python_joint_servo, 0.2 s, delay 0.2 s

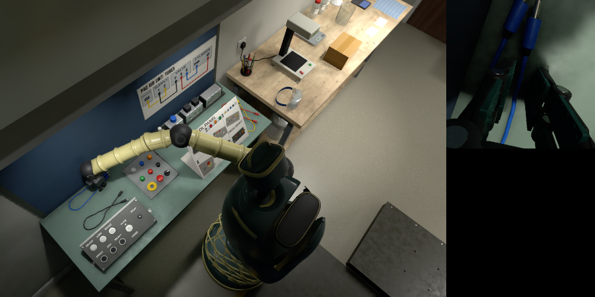R joints 111 -23 48 51 -44 -66 142, 804 382 20, 8 1 -100, -99 -11 -8, 24. Torso joints 554. Base. Camera -24 521 1603, 25 -42 -87, -78 -62 8
arm.servo_j([1.940, -0.406, 0.839, 0.893, -0.763, -1.147, 2.477])
arm.gripper.move(0.024)
torso.move(0.554)
base.move(0.000, 0.000, 0.000)

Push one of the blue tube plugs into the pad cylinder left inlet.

arm.servo_j([1.958, -0.376, 0.831, 0.943, -0.760, -1.123, 2.476])
